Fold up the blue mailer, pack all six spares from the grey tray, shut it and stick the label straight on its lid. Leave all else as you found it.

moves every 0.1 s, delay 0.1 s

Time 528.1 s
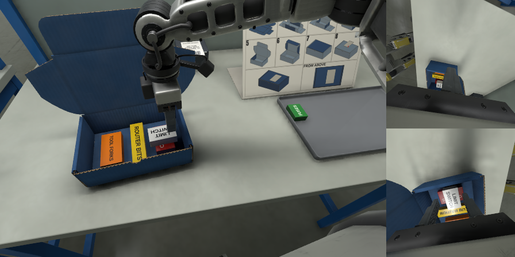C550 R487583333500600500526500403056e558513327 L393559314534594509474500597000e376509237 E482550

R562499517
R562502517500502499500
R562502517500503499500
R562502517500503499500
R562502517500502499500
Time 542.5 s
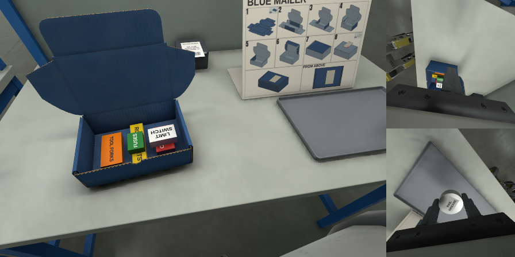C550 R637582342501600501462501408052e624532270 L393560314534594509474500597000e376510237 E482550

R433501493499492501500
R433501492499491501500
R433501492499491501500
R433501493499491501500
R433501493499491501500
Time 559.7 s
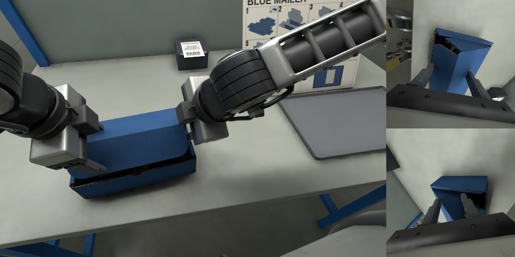C550 R495579324465583543523552418050e581516321 L454577306507596528475474593079e390499259 E482550

R508500504495500499500 L497510509500500500500
R515497508492500498500 L497508507e502502503
R517492514 L498508503501500500500
R518489522500501499519 L499508500503500501500
R518486534504503500500 L500508497500500500500
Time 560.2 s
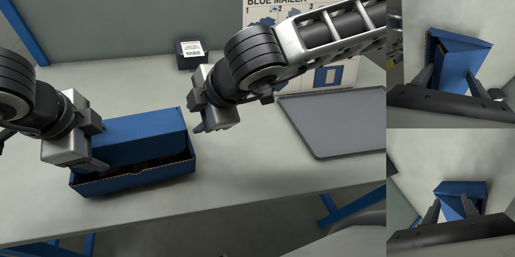C550 R501577329467587536524545414050e588515317 L452581309506595531475472593079e391500261 E482550

R518485545506503500500e516497488 L501506496494500498500
R514486556507503500500e509496493 L501503496486499497500
R508489563508504500500e500498500 L503500496481500495500
R502493566508504500500e490500507 L505501490484500495500
R498495567508504500500e484500511 L507505483489500496529
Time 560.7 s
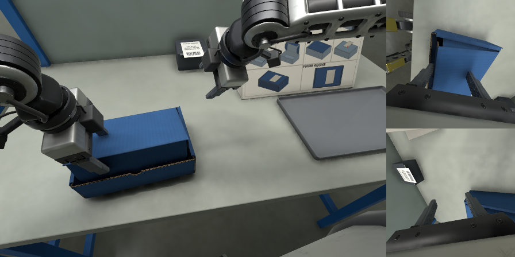C550 R508571356469582548519555418069e594514313 L453582308511598514474489596079e391502263 E482550

R497494567508504500500 L505508485492500498500
R496495567508504500500 L503510491493500499500
R495497567508504500500 L501512496494500499500
R496500565508504500500 L501512496495500498500
R495504558507503500500e468507514 L501509497
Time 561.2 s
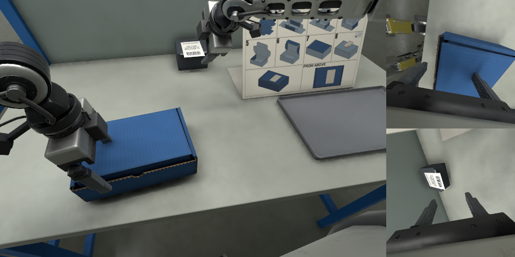C550 R506568392473575561513565425069e583515320 L455586303513599503474501596108e392505264 E482550

R494510549507503500500e469509512 L500505498498500499500
R494517536 L499497498
R495521523 L497489498498499500500
R497513511 L493481501498490500500
R498505502 L489478504498480500460
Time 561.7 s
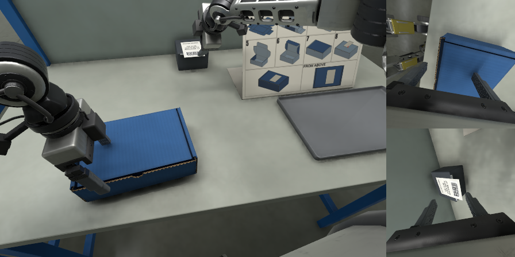C550 R504575412476570567511570430069e568521326 L454585302514599500472504596108e391505264 E482550

L481481509497474499460e493490485
L473486513497471499460
L468492517497469500460
L467495519497469500460
L466496520497469500465
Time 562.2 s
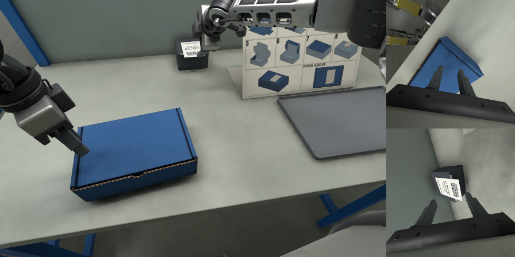C550 R504576412475570567511571430069e568522326 L441577309514599503428508569026e387502257 E482550

L466496520497470501500
L467496519497470501500e499497496
L468496518497469500500e500496497
L471496517498469500500
L475497515498470500500
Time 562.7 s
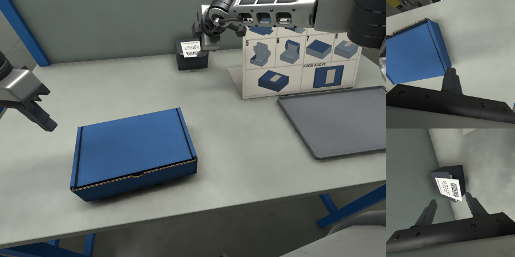C550 R504576412475570567511571430069e568522326 L424575319512599505402511518000e386501254 E482550

L479498512497470501500e500502502
L484499509497472500500e499505502
L491499505498482500500e499504501
hold
hold
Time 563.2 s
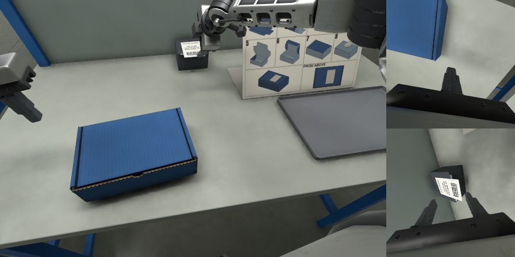C550 R504576412475570567511571430069e568522326 L415574324510599505404511474000e385503255 E482550

hold
L500501500
hold
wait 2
R497508507
R494517513
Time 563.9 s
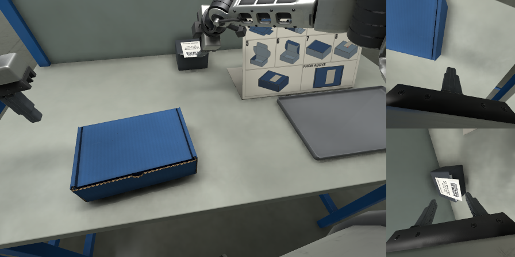C550 R503577414475570567511571430069e566523327 L415574324510599505404511475000e385503255 E482550

R493521516 L500501500
R494518516
R496512512
R497508508
hold
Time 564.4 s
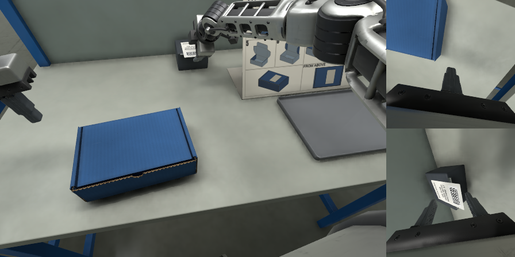C550 R501585420475570567511571430069e558529328 L415574323510599505404511475000e385503255 E482550

R500501501
hold
R500500500500500500460
R500500500500500500460
R500500501501500500460
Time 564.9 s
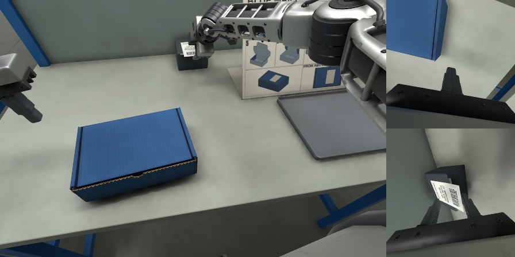C550 R500585420475570567511570430036e556530328 L415574323510599505404511475000e385503255 E482550

R500500501501500500472
hold
hold
R500499500
R500496501
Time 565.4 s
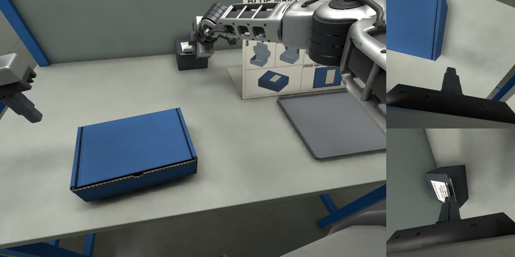C550 R500585421475570567511571430000e556530328 L415574323510599505404511475000e385503255 E482550

R499492502
R499485505
R499480507
R498476508
R498472510
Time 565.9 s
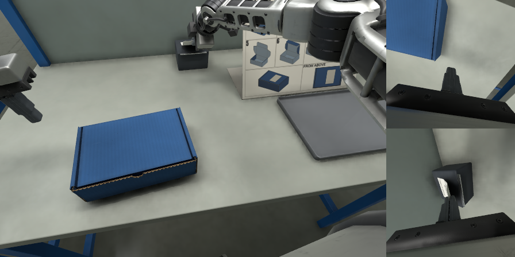C550 R500578423475570567511571430000e555528328 L415574323510599505404511475000e385503255 E482550

R498470510
R499473508
R500484504
R500494502
hold
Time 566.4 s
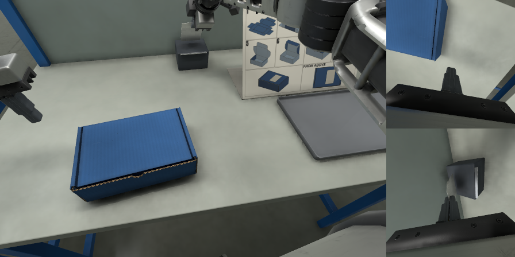C550 R500566427475570567511571430000e550524328 L415574323510599505404511475000e385503255 E482550

hold
R502500491
R504500480
R507499470500499500500
R508499462
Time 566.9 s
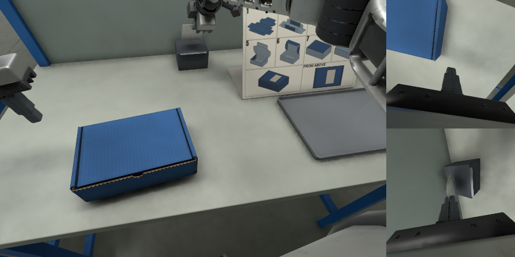C550 R500566421475570567511571431000e556522328 L415574323510599505404511475000e385503255 E482550

R509499453499499500500e543483489
R510499446499498500500
R511499442
R512499441500498500500
R511498441
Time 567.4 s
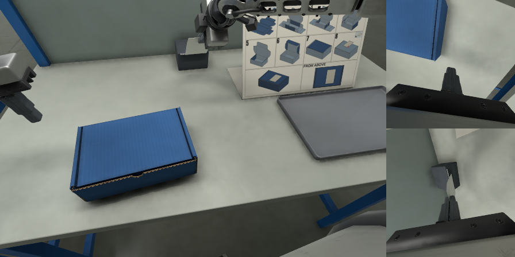C550 R506565394473570567513571431000e579515322 L415574323510599505404511475000e385503255 E482550

R510498441499498500500e529497483
R508499441e524496484
R505499442499498499500
R495499444
R483499448500498500500
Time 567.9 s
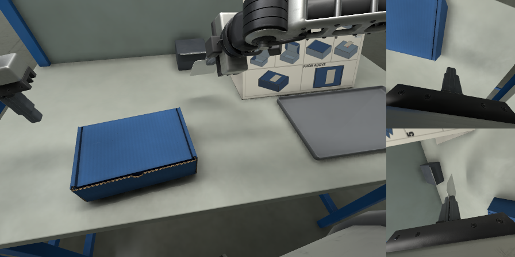C550 R510564363471570566515571431000e595514313 L415574323510599505404511475000e385503255 E482550

R468501455
R456502462499498499500e453490525
R451503464499498499500e442488525
R452503464e439490521
R454503464500498500500e438494515
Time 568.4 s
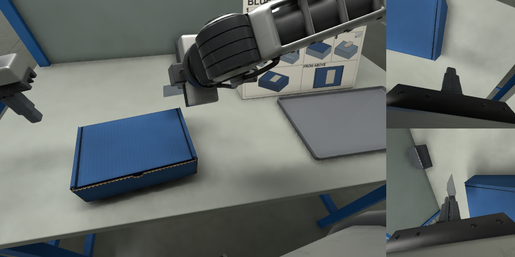C550 R490565340469570564518571432000e578510321 L415574323510599505404511475000e385503255 E482550

R455502465e439496510
R460502467500498500500
R466501472
R474502478
R480501484
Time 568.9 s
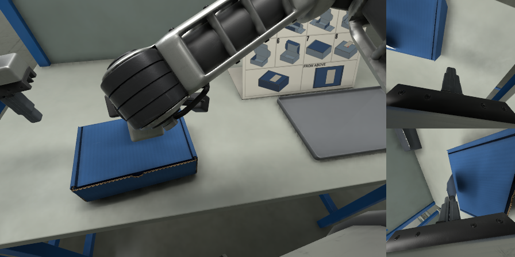C550 R469566323468570564519571432000e548508326 L415574323510599505404511475000e385503255 E482550

R489500492
hold
R500500500
hold
R500501500 L501500500
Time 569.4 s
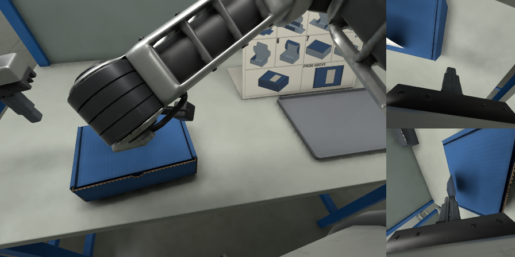C550 R465566320468570564519571432000e540509325 L415574323510599505404511475000e385503255 E482550

R500506500 L510500498500499500500
R501511499 L521500498500498500500
R503515494 L533501503
R504516489 L542502508
R504517487 L549505510
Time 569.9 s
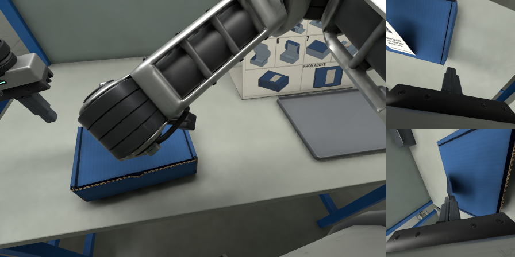C550 R466571318468570564519571432000e539511325 L426574324510599506404511473000e388502258 E482550

R504518487 L552507510
R503519489 L553509510e530497529
R503519492 L550513508e531499528
R501517495 L542519504
R501515497 L533523500
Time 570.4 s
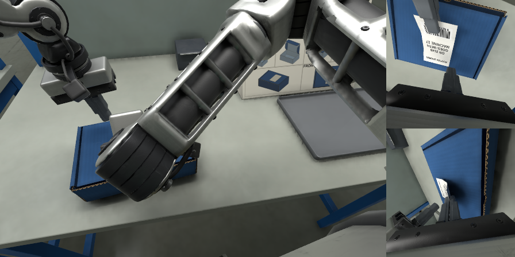C550 R467581313468570564519571432000e534517325 L453580329509599505404510473000e402500273 E482550

R500509499 L520525499
L510522499
L503513499
R500500500500499500514
R500500500499499500512
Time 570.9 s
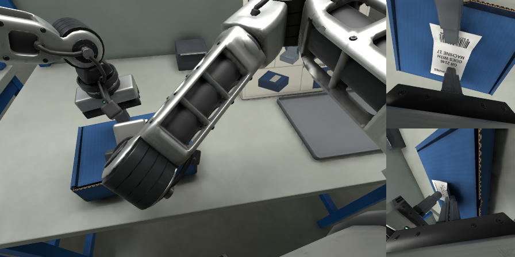C550 R468584313468570564519571432001e533520326 L460588329509599506404511473000e408504279 E482550

hold
hold
R500499500
R502496496
R505491492
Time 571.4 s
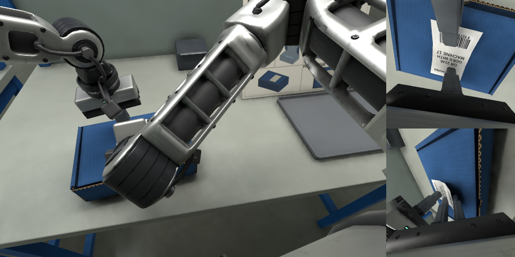C550 R468584312467570563520571432012e533520326 L460588329509599506404510473000e408504279 E482550

R508488490
R510488492499500500500
R515490496492500499500e523489504
R522492502485500498500 L501506499
R530492507481499497500 L502502498
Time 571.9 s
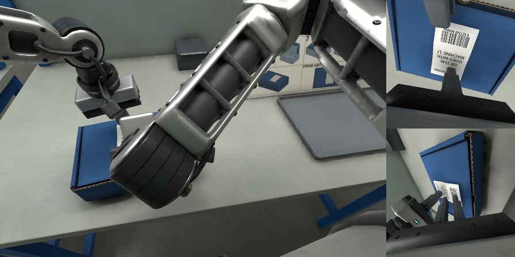C550 R474578308468575558521565427013e537516326 L460588329509599506404511473000e408504279 E482550

R535491511480499497540 L503498494
R538492516480499498540 L506496482
R540495519480499498540 L507497474
R541498522481499498540 L505504479
R540499523481498497540 L502510490
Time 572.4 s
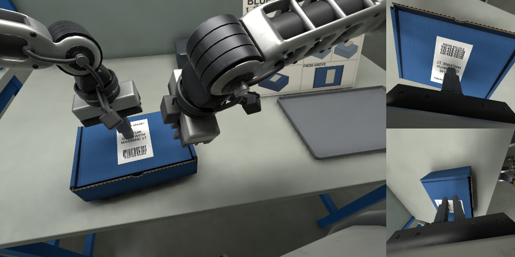C550 R493574316471592526524534409013e574515324 L462587321510599506404511473000e407501277 E482550

R537500522480498497540 L501509497
R533500520481499497540 L500506497
R527499516485499498518e519502488 L501502496
R521499512490499499500 L502498492
R512499506 L505497481
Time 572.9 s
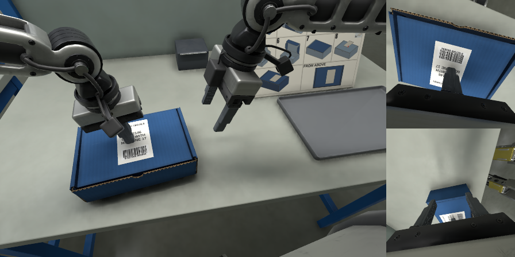C550 R511574326474596495527503404071e595519314 L463588319510599506404511473000e407501276 E482550

R504500502499500499500 L507497474
L505504479
L502510490e503498501
L501509497
L501505498
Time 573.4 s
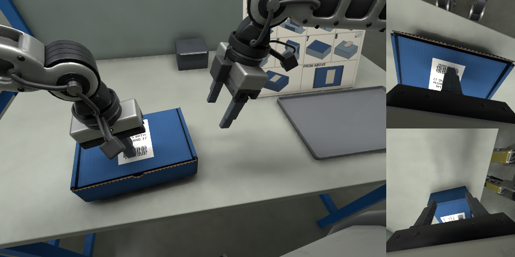C550 R513573327475597493527500404071e596519313 L465589311510599506404511473000e406498275 E482550

L501497498
L499487498
L493474498
L486467496500500500540
L473470492500500500540
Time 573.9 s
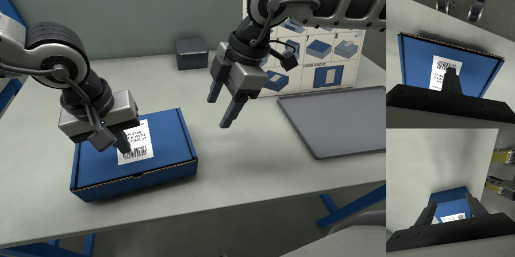C550 R513573327475597493527500404071e596519313 L463581310510599506404511473000e405495272 E482550

L462478489500500500540
L455484488500500500533
L454488487
L457490487
L461491489e480504467
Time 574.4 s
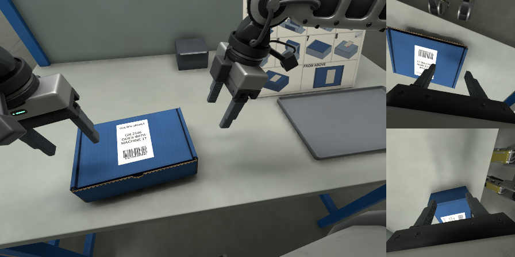C550 R513573327475597493527500404071e596519313 L442571303510599506404511473070e389494254 E482550

L468492491e485504472
L476494493e488509480
L486497496
hold
hold
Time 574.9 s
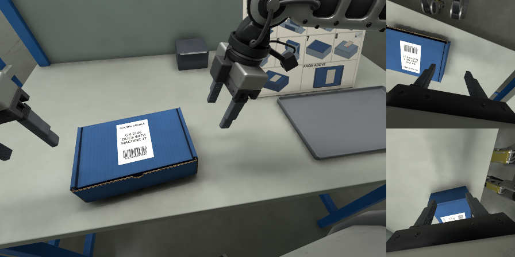C550 R513573327475597493527500404071e596519313 L429568300510599506404511473070e381498241 E482550

hold
hold
hold
L500500501
L500499501
hold
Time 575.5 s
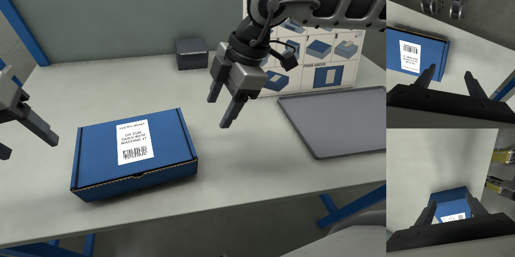C550 R513573327475597493527500404071e596519313 L429568300509599506404511473070e381497241 E482550

hold
hold
hold
hold
hold
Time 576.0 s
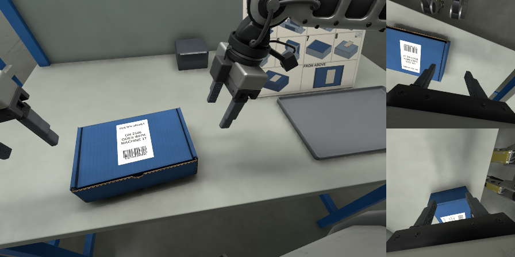C550 R513573327475597493527500404071e596519313 L429567300509599506404511473070e381497241 E482550

hold
hold
hold
hold
hold
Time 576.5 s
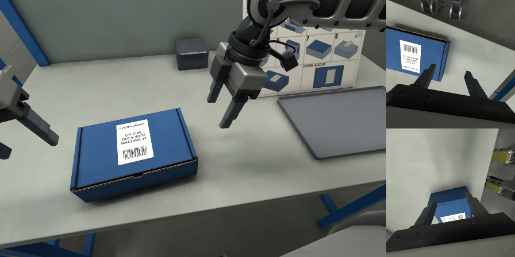C550 R513573327475597493527500404071e596519313 L429567300509599506404511473070e381497241 E482550

done
